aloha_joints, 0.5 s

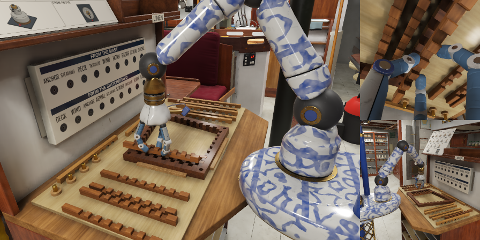R joints 18 28 39 110 -23 49 -58, 480 94 78, 1 0 -100, 0 100 0, 36, tips 0 -8 147, 30 17 146, -29 18 147. Torso joints 550. Base. Camera 142 677 487, 37 -83 -43, -92 -39 -2
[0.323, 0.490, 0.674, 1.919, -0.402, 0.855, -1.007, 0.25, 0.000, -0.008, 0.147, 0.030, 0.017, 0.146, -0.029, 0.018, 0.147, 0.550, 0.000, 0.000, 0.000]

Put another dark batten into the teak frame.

[0.529, 0.458, 0.646, 1.994, -0.392, 0.780, -1.216, 0.15, 0.000, 0.000, 0.143, 0.028, 0.011, 0.145, -0.028, 0.012, 0.146, 0.550, 0.000, 0.000, 0.000]
